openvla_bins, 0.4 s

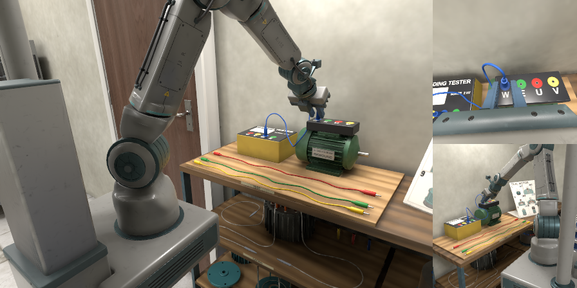R 331 -100 918, 52 47 71, 74 17 -65, 22. Camera 406, -6 -95 -31

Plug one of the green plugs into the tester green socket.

104 114 107 128 130 138 51
